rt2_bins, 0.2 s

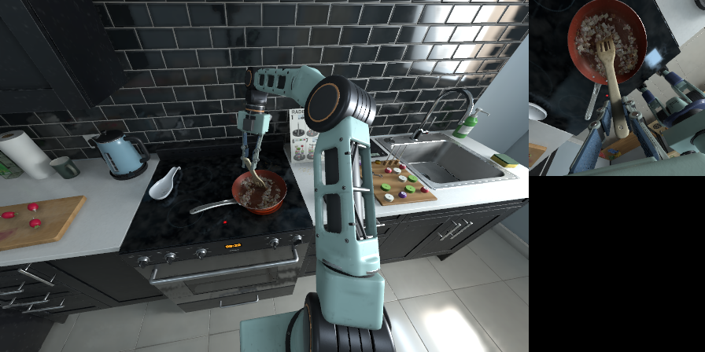R 555 99 242, -28 17 -94, -50 -86 -1, 23. Base. Camera 3 123 671, 74 -11 -67, -14 -99 0

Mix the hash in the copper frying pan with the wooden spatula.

0 142 127 122 122 118 139 255 128 128 128
